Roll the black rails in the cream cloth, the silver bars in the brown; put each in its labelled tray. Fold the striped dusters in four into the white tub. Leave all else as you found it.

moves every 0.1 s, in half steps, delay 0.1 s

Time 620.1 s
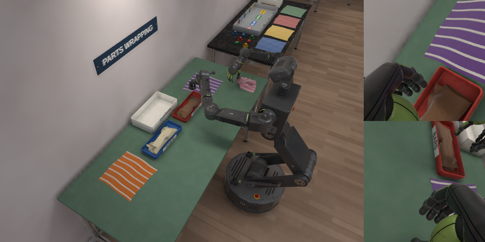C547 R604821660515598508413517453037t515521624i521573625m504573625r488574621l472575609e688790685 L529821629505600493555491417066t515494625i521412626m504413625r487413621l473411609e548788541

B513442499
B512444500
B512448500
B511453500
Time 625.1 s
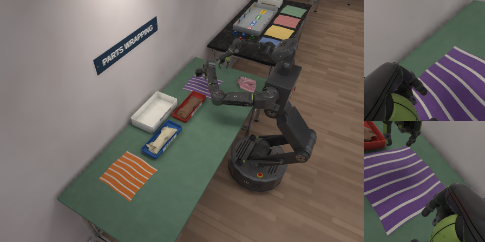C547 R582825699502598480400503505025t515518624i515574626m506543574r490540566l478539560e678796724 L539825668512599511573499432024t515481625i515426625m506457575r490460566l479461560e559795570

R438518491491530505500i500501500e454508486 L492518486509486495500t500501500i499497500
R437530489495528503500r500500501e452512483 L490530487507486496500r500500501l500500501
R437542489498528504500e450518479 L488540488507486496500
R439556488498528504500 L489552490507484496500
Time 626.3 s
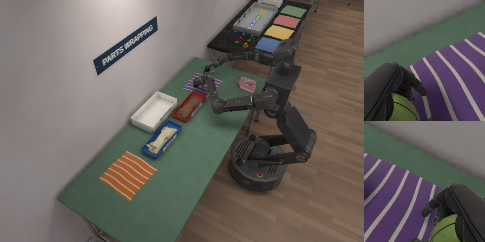C547 R552847695486596475412500548023t515520624i515573625m506544574r490540566l479539559e656806714 L534845664514596525587500451023t515479624i515427625m506456574r490459566l478460560e560807563

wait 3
R503498501 L503498501
hold
hold
L502498499
hold
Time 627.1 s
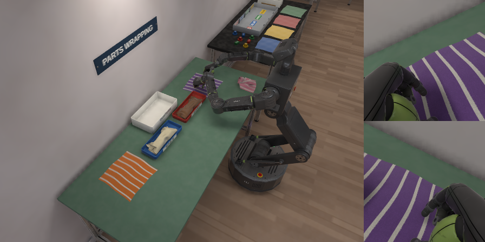C547 R553847695486596475412500548023t515520624i515573625m506544574r490540566l479539559e656806714 L534845665514596525587500451023t515479624i515427625m506456574r490459566l478460560e560807563

hold
R502500499500502500500 L502502499
R500506500 L500506500
R496512500 L498512501
R494516501500502500500 L497516499
R497514502 L497514499
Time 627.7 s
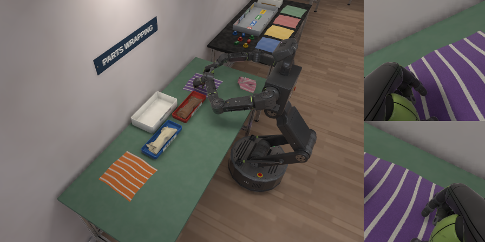C547 R552849696486596475413500549023t515520624i515573625m506544574r490540566l479539559e655807713 L533847665514596525587500451023t515479624i515427625m506456574r490459566l478460560e561807564

R498510501500502500500 L500508500
L502502499501502502500
R499500498
hold
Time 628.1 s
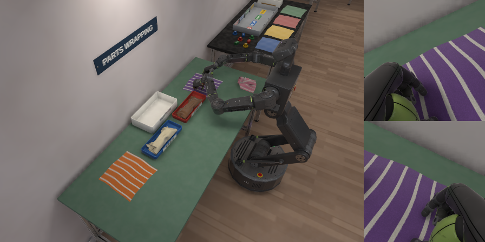C547 R551851696486596475414500550023t515520624i515573625m506544574r490540566l479539559e655808712 L533849665514596525587500450023t515479624i515427625m506456574r490459566l478460560e561809564

R502498499
L500498500
R502498499 L500500500
R501502497 L503502501
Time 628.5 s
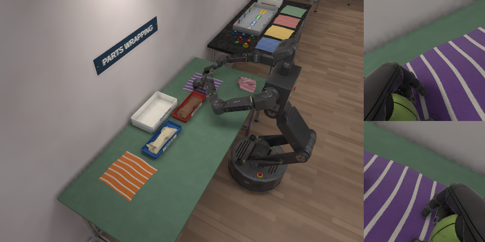C547 R551851696486596475414500550023t515520624i515573625m506544574r490540566l479539559e655808712 L533850665514596525587500450023t515479624i515427625m506456574r490459566l478460560e561809564

R501504497 L503504501
R501504497 L503504501
R501506497
R501506497 L503506501
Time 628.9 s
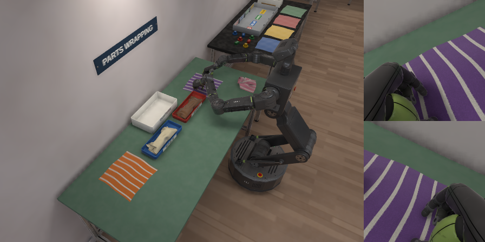C547 R551852696485596475414500550023t515520624i515573625m506544574r490540566l479539559e654809712 L533850665514596526587501450022t515479624i515427625m506456574r490459566l478460560e561809564

hold
R501506497
Rt501501500
hold
Lt500501501
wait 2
L503506498499500498500
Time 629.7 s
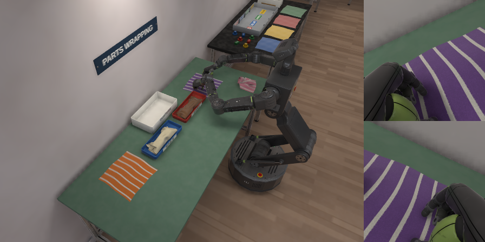C547 R551852696486596475414500550023t515520624i515573625m506544574r490540566l479539559e654809712 L533850665514596526587500450023t515479625i515427625m506456574r490459566l478460560e561809564

R501506497499500498500i499500500 Lt501501500
L503506501499500498500
hold
hold
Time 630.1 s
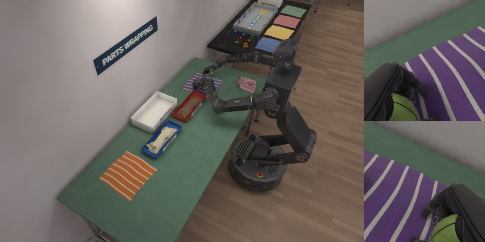C547 R550852696486596474414501550022t515521624i515573625m506544574r490540566l479539559e654809712 L533850665516596525587499450023t515479625i515427625m506456574r490459566l478460560e561809565

hold
Lt500501500
R503508498 Li500499501
hold
Rt499500501
hold
Lt500499500
Rt499499500
R502508499t499498500i501500500
L503508498500500500500
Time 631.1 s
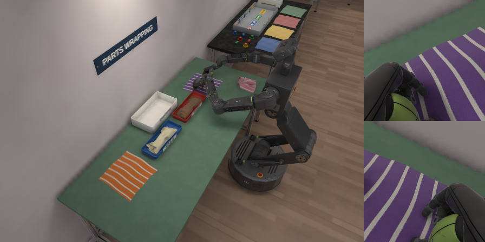C547 R551852696486596474414501550021t515522625i515573625m506544574r490540566l479539559e654809712 L533850665515596525587499450023t515480624i515427626m506456574r490459566l478460560e561809565

hold
Rt499498500
L503508501
hold
Lt499500500i500498500
Ri499501501
hold
Rt498497500i499501500
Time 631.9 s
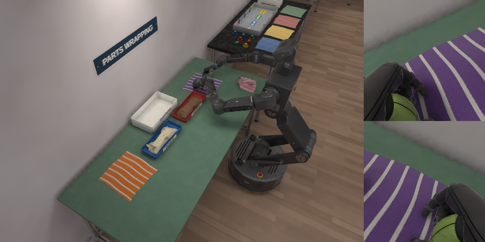C547 R550852696486596474414501550023t515520625i515573626m506544574r490540566l479539559e654809712 L533850666515595526587500450023t515479624i515427625m506456574r490459566l478460560e561809565

Rt499503500i499495500 Lt500497500i500503500
Rt500505500i500493500 Lt500495500i500505500
Ri500494500
Rt500506500i500492500 L503506498t500495500i500506500
Rt500505500i500492500 Lt500495500i500506500
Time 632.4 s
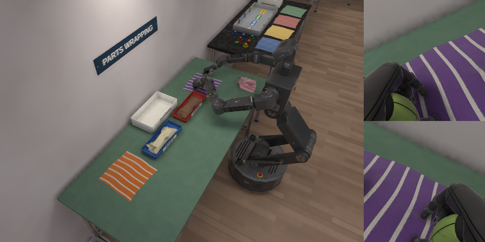C547 R550852696485596474414500550017t515524625i515568626m506544574r490540566l479539559e654809712 L533850666515595526587500450019t516476624i515429626m506456574r490459566l478460560e561809565

Rt500505500 L503508498i500506500
Rt500505499i501492499 Lt499496500i500507500
Rt500505500i501492500 Lt499496500i500508499
Rt500505500i501493500 Lt499496500i500509499
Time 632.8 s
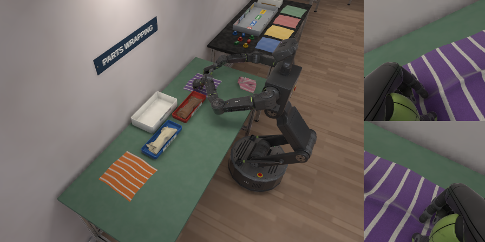C547 R550852696485596474414500550008t515529625i515561626m506544574r490540566l479539559e654809712 L533850666514595526587500450012t516472625i515432626m506456574r490459566l478460560e561809565

R503508498i501494500 Lt500496500i501508499
Rt499505500i501493499 Lt500496500i501505500
Rt499506500i501493498 Lt500495500i501505500
Li500505500
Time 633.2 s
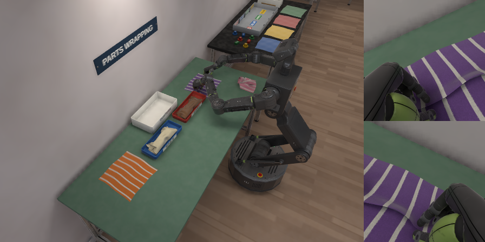C547 R551852696486596474414501550000t516533625i517553626m506544574r490540566l479539559e654809712 L533850665515595526587500450004t515468625i516442625m506456574r490459566l478460560e561809565

Rt499507499 Lt499494500i500505500
Rt499508499 Lt499494500i500505500
Rt499508499 Lt499494499i501505499
Rt499508499 L501506497t499492499i501506498
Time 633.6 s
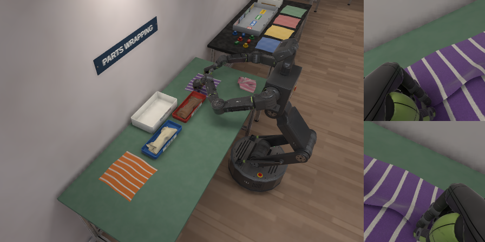C547 R551852695486595474414501550000t516537625i517549625m506544574r490540566l479539559e654809712 L533850666515595526587499450000t516464625i516446626m506456574r490459566l478460560e561809565

R503508501t499508499i500502501 Lt499491499
Rt499508499
Rt499508497i501495498r500500499 L502508499t498491499
Rt500514494i502487495m500500497r500500497l500500498 Lt499490497i501507498m500501499
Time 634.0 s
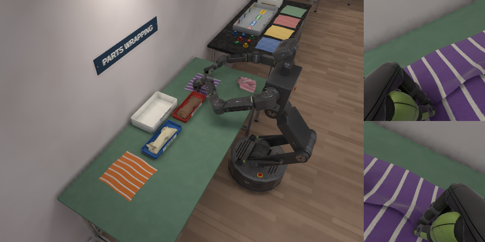C547 R551852695486595474414501550000t516540626i517552626m506544574r490540566l479539559e654809712 L533850666515595526587499450000t516462626i517451625m506456574r490459566l478460560e561809565

Rt501519491i503481492 Lt500484494i502513495m500500497r500500497l501500498
R501506502t501519492m500500497r500500497l501500497 L501508497t501476491i504519491
Rm500500497r500500497 Lt501476491m500500497r500500497l501500497
Rm500500497r500500497l501500498 Li504519491m500500497r500500497
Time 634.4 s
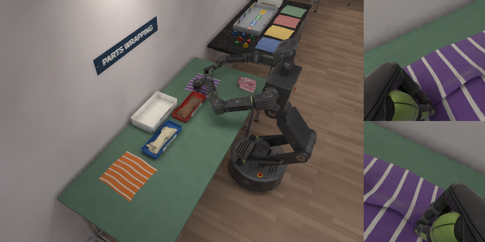C547 R551852696486595474414501550000t516542625i517551625m506544572r490540563l479539557e654809712 L533850666515595526587499450000t516460626i517451625m506456572r490459564l479460558e561809565

Rm500500497r500500497l500500498 Lm500500497r500500497l501500498
R502502499m500500497r500500497l500500498 L501504497m500500497r500500497l500500498
R503498498m500500497l500500498 L501500497m500500497r500500497l500500498
R502492499m500500497r500501497l500501498 L501492497m501500497l500500498
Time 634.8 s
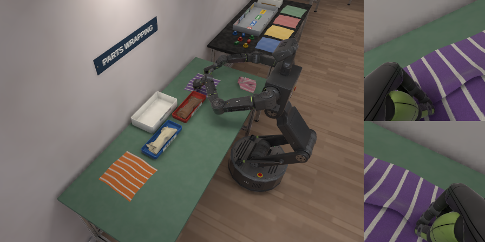C547 R551852696486596474414501550000t516542625i517551625m506544568r490540560l479539554e654809712 L533850666515595526587499450000t516460626i517451625m506456569r490460561l479460555e561809565

R502484499t501518493i502484493m500500497l500501498 L501484497m501500497r500499497l500499498
R503478498t501515495i502486495m500500497l500501498 L502478499t502479493i504518492m500500497l500499498
R503478498t501516494i501484494m500501498r500501499 L503478498t502477492i504520491l500499498
R502482499t502518493i500483492l500501499 L503482498i504520491m500499498r499499499
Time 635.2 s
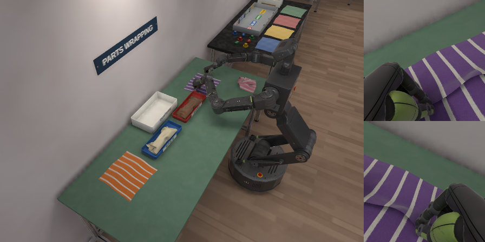C547 R551850696486596474414501550000t515542625i520551626m506544564r490540557l479541552e654808712 L533848666515596525587499450000t515459626i517450625m507456565r490459558l479460553e561808564

R502486499t502519492i501482492m500501499r499501499 L502488499r499499499l500499499
R502492499t500503499i497499499m500500501r499501500l500500501 Lt500498498i500499500m500500501r500499501l500500501
Rt503516494i503485494m500499502r500501501 Lm500501505r500500504l501501504
Rt502512496i502489496m500500499r500502499l500501499 Lt500495498i500501500m500501508r500501506l501502505
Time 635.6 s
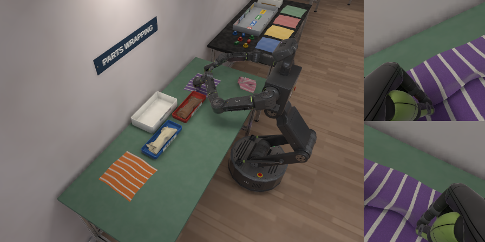C547 R551847696486596474414501550000t514542625i517551626m506545563r490542556l478541551e654807712 L533845665515596525587499450000t515459626i517450625m507455563r490458557l478459552e561807564

Rt501505498i501495498m500500499l500501499 Lt501492497i501506498m500501505r500501504
Rm500500501r500500501l501500501 Lt501492498r500500501l500500501
Ri500496499m500499504r500499503l501499503 Lt501494498i501506498m500500499
Ri501496499 Lr500500499l500499499
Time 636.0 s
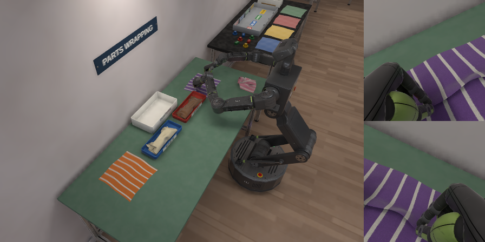C547 R551847696486596474414501550000t514541625i517552626m506545563r490543556l478542551e654807712 L533845665515596525587499450000t515459625i517448626m506457570r490459562l479461556e561807564

R502492499t501505498m500500503r500499502l500499502 L502492499r500500499
R502486499 L501484497i501505499m500500499
R502476499t501504498m500500501 L501474497
R502470499r500500501 L502470499
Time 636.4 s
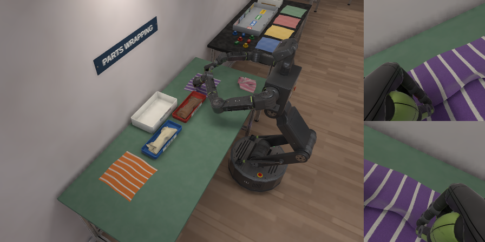C547 R551846696486596474414501550000t514541624i518552626m506544567r490541560l478540554e654806713 L533844665515596525587499450000t515459625i517448626m507456569r490459561l478460555e560807564

R502466499 L502466499t501495498i501503499
R502466499 L502466499t500496498i500501499m500500501r500500501l501501501
R501466497 L501466497t500496498m500500502r500500502
R501466497498498501500 L502466499t500498499i500498500m500500503r500501503l500501502
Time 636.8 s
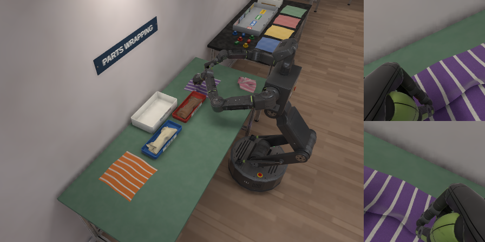C547 R551840696486596474414501550000t514541624i518552626m506544568r490541560l478540554e653804713 L533837665515596525587499450000t515460625i517450625m507457568r490459561l479460556e560804565

R503472498 L502472499t500497499i500498500m500500503r500501503l500500502
R503480501500500500500i500497499 L502480499502500499500t500496499m500500503l500500502
R502488499 L502488499
R501494497
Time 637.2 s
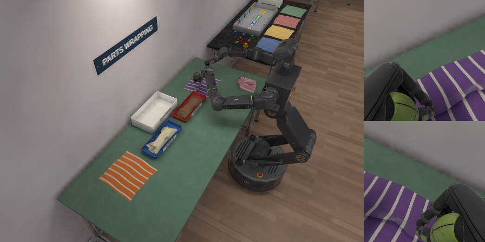C547 R551834696486595473413501550000t514541624i518552626m506544568r490541560l478540554e653801714 L533832665515595526587499450000t514462625i517450625m507457572r490460564l479461558e559801565

Ri501497499 L502496499
hold
hold
hold
Rt501504499
hold
hold
hold
Lt500497499
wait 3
Lt500496498
hold
Lt500495498i500499500
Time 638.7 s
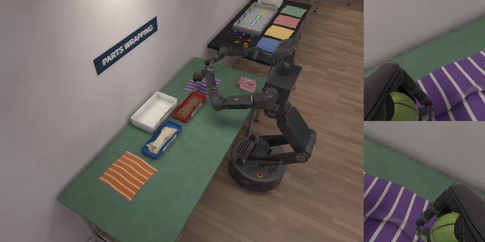C547 R551833696486595473413501550000t514541624i518552626m506544568r490541560l478540554e653801713 L533831665516595526587499450000t514462624i517450625m506457573r490460565l479461558e559801565

Lt501494499i501500500m500500499r500500499l500500499
Lt501494498m500500498r500499498
Lm500500497l500500498
Lt500496499i499499500m500500499
Lt500495499i499500500
Rt500503498 Lm500500499
Li500499500m500500499
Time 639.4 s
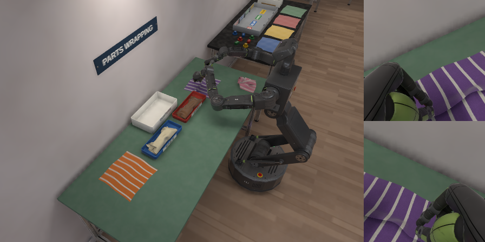C547 R551833696486595473413501550000t514541624i518552626m506544568r490541560l478540554e653801713 L533831665516595526587499450000t514461624i517449625m507457571r490459563l478461557e559801565

Lt501495498i501501499r500500499
R502502499t500500499i500501500m500500501r500500501l501500501 L499504498t500499499i500498500
R502508499t500490501i499511502m500499504r500500502l501499502 L499510498t500509500i499487502m500500502r500501502l501500501
R500518500t500481501i498521501m500500505l501499504 L499518498t500518500i498475502m500500504r500501503l500500502
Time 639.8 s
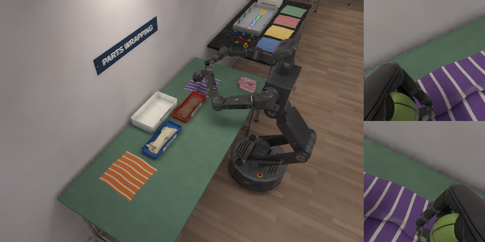C547 R551834696486595473413501550000t514540623i518552626m506544568r490541561l479540555e653801713 L533832665516595526587499450000t514462624i518450625m507457570r490459562l478461556e559801565

R501524502t501481501i498520500m500500505r500500502l500499504 L497524499498502501500t501518500i498476501
R502526499i498512499r500500502l500499502 L497526499t500512500i498485499r500500502l500500502e501504502
R502524499t501495500r500500502l500500502 L500524500i499496498
R500522500503502501500t500499500r500500502e499504498 L500522500t500501500
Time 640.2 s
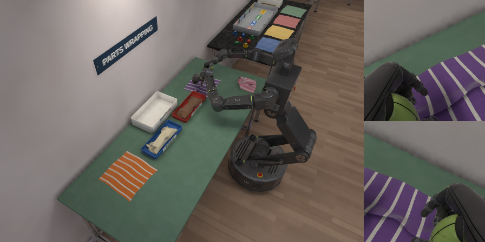C547 R551840696486595473413501550022t515521624i516573626m506544574r490541564l479539559e653804713 L532837665515596525586499450023t515479624i515426627m507457574r490460565l478461559e560803565

R500522500i500499499 L502524499i500501499
R503520501t500501500r500499501 L501522497t500499500
R502520499 L501520497i500501500
R502518499t500501500r500499501 L501520497
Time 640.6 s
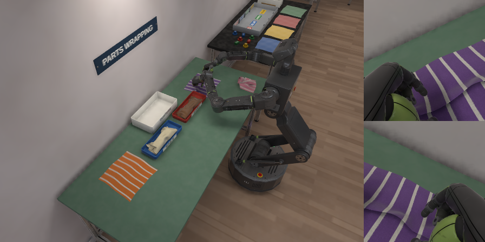C547 R551845696486596475414501551022t515521624i516572625m506544574r490541565l479539560e654805713 L532843665516596525586499450022t515479624i515427626m507457574r490460566l479461559e560805565

R502518499t500501500 L502518499t501499500
R502518499 L503516501
R502516499i499499500 L502516499
R502512499 L502512499t500499500
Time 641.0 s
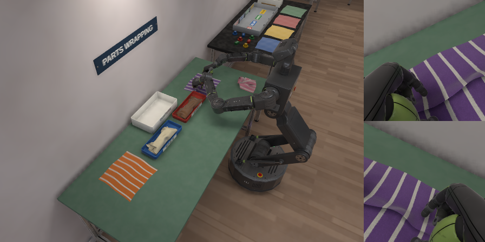C547 R550849696486596475414501551021t515522624i516572625m506544574r490540566l479539560e654807712 L532847666516596525586499450021t515479624i515428626m507457574r490460566l479461559e561808565

R502508499 L502508499
hold
hold
hold
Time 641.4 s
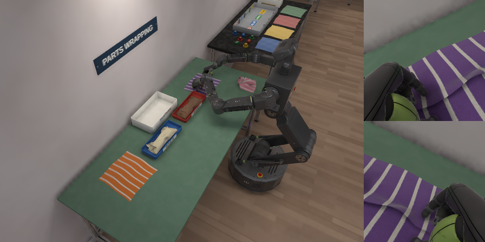C547 R551851696486596475414501551021t515522624i515571625m506544574r490540566l479539560e654809712 L532849665515596525586499450020t515478624i515428626m507457574r490460566l479461559e561809565

R501498497 L502498499
R501502497 L502500499
R501504497 L502504499
R501504497 L503504501
R501504497 L503504501
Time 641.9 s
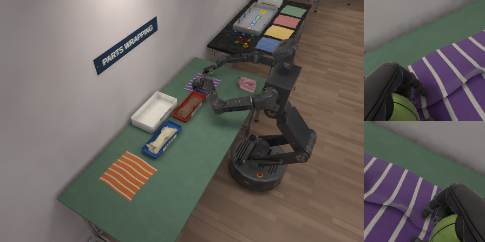C547 R550852696486596475414501551021t515522624i515571625m506544574r490540566l479539560e654809712 L532850666515596525586499450020t515478624i515428626m507457574r490460566l479461559e561809565

R501506497 L503504501
hold
R501506497t500501500 Li500501500
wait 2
Rt500504500i500495500 L502504499t500496500i500506500
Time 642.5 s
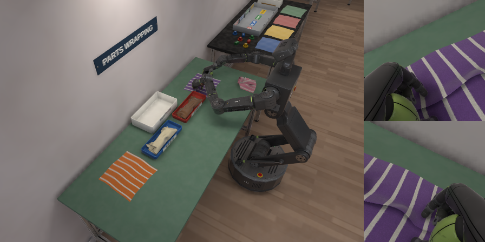C547 R550852696486596475414500551021t515522624i515571625m506544574r490540566l479539560e654809711 L532850666515596525586500450020t515478624i515429626m507457574r490460566l479461559e561809565

R499506498499500498500 L500506500
R497506499t500504500 L498506501t500496500i500506500
R498506501t500504500i500495500 L498506501t500496500i500507499
R498506501i500496500 L498506501i500507500
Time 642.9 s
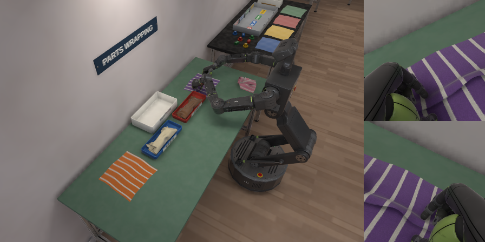C547 R549852696486596474414501551015t515525624i515567625m506544574r490540566l479539560e653809711 L531850666515596526586500450014t515474624i515433626m507457574r490460566l479461559e561809566

R497506499t500504500i500496500 L498506501t499496500
R497506499t500504500i501495500 L497506499t500496500i501506500
R497506502 L497508499t500496500i501507500
R497506502t499504500i500496500 L498508501t500496500i501507500
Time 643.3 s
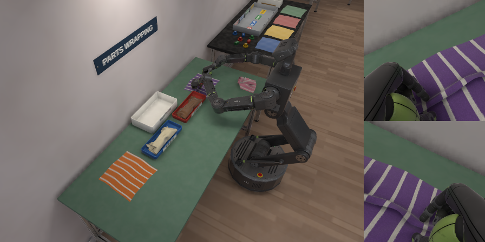C547 R548852697486596474414501551009t516529624i516561625m506544574r490540566l479539560e652809711 L530850667515596526586500450007t515470624i516439626m507457574r490460566l479461559e562809567

R497506502t499504500i500496500 L498506501t500495500i501507500
R497508502t499505500i500496500 L500508500t500495500i501508499
R497506502t499505500i501496500 L498508501t500495500i501508498
R497506502t499506499i501495500 L498506501t499495500i501508498
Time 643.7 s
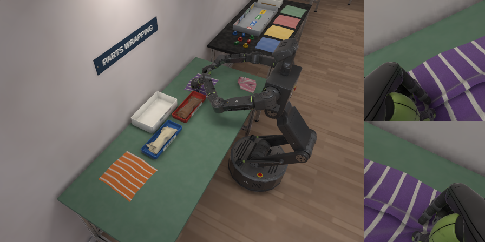C547 R547852697486596474414501550005t516530625i516557625m506544574r490540566l479539560e651809710 L529850667515596526586500450000t516466625i516445626m507457574r490460566l479461559e562809567

R495508503t499507499 L497506502498500501500t499494499i501506498
R498506504i500495500 L495506503t499493499
Ri500495499 Lt499492499
R501506502t498505500i500495499 Lt499493498
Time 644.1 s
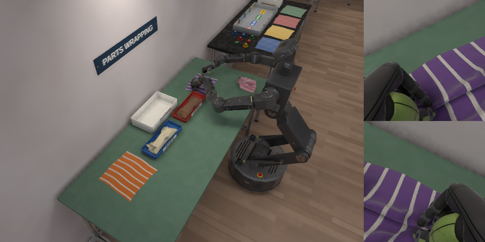C547 R547852698486596474414501550000t516535625i516553626m506544574r490540566l479539560e650809709 L529850668515596525586500449000t516464625i517450625m507457574r490460566l479461559e562809569

Rt499506500i501495499 Lt500487495i501510496m500500498r500500498l500500498
R503508501t499504499i501497499 Lt501481493i503517493m500500497r500500497l501500497
Rt499511496i502489496m500500499r500500498l500500498 L500506496t501480492i503518492m500500497
R503508501t500518493i503482493m500500497r500500497 Lm500500497r500500497l501499497
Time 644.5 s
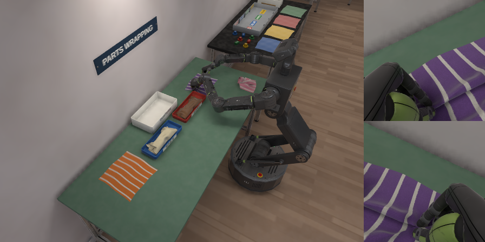C547 R546852698486596474414501550000t517536625i517552626m506544574r490540566l479539560e650809709 L529850668515596525586500449000t516463625i517450625m507457572r490460564l479461557e562809569

Rt500520493i503480492l501500497 Li503517493m500500497r500500497
Rm500500497r500500497l501501497 L501506497m500500497l500500498
Rt500522493i503481492m500500497r500500497 Lm500500497r500500497l500500498
Rt500523492m500500497r500500497l500500498 Lt501481493i502516492m500500497l500500498
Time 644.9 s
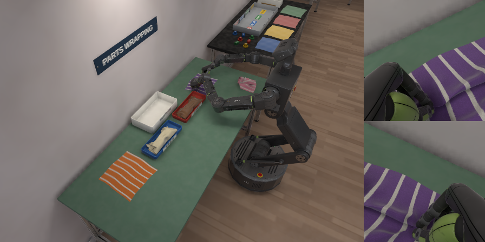C547 R546852698486596474414501551000t517535625i518549625m506544570r490540562l479540556e650809710 L529850668515596525586500449000t515460624i518453624m507456568r491460561l479460554e562809569

Rm500500497r500500497l500500498 Lm500500497r500499497l500499498
Ri503480491m500500497l500500498 Lm500500497l500499498
Rm500500497r500501497l500501498
Rm500500497l500501498 Lm500499498r499499499l500499499
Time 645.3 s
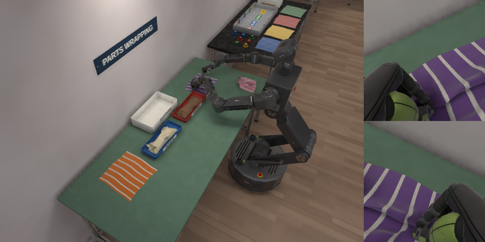C547 R546852698486596474414501550000t517535625i517550625m506544567r490540559l479540554e650809710 L529850668515596525586500449000t515460624i518451625m507456564r491459558l479459552e562809569

Rm500500497l500501498 Lr499499499
Rm500501498r499501498l500501498 Lm500499499
Rm500501498 Lr500499499
Rr499501499
Rr500502499 Lr500499499
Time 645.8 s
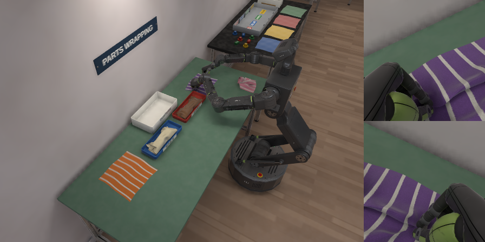C547 R546852698486596474414501550000t517535625i517550625m506545562r490542556l478542551e650809710 L529850668515596525586500449000t515459624i518451625m507455563r490458556l478458551e562809569

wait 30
R503502501 L500500496
R503498501 L500494496
R503488501 L499486498500500500500i502518492
R504480500 L501478497t503485495i502515494
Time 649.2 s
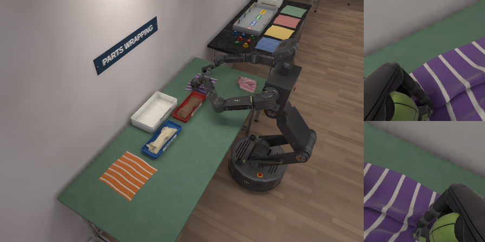C547 R546852698487596474414502550000t516535625i517550625m506545562r490543556l478542551e650808710 L528850668515596525586499450000t513459624i518451625m507455563r490457556l478458551e562809568

R503474498t501520493i503483492 L502474496t503490497i501510496
R503474498t500515496i502488496 L503476498t503487496i502512495
R502476499t500513496i502490496 L502476499t503484495i502513495
R500476500m500500501r500500501 L502478499t503482494i502514494
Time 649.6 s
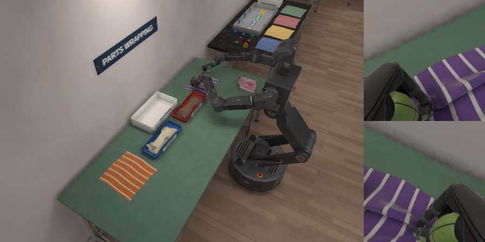C547 R547847698486596474414501551000t516536625i517551626m506545562r490543556l478542551e650807710 L528845668515596525586500450000t513461625i517453624m507455563r490457556l478458551e561807568

R501480497 L502482499t502496499i498497501m500501503r500501503l501501502
R502486496 L502486499t502498500m500501507r500502505l501502505
Lm500501508r500502507l501502506
Lt503489497i501510497m500500501r500499500l500500501
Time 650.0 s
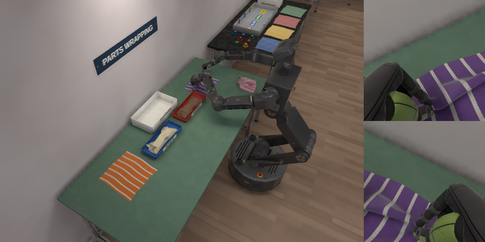C547 R546844698486596474414501551000t516537625i518552626m506545563r490543556l478542551e650805711 L528842668515596525586500449000t513460625i517449626m507456567r490459560l479460554e561805568

Rl500500501 Lt502493498i501505498r500499498l500499498
Lt502494498m500500498r500499498l500499498
Li501504499r500500501
Lt502495498i501504499m500500501l500500501
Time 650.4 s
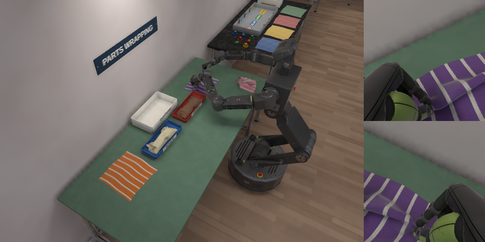C547 R546844698486596474414501551000t516537625i518552626m506545563r490543557l478542552e650805711 L528842668515596525586499449000t513459625i517449625m507456567r490458560l479459554e561805568

hold
hold
hold
Lt502495498
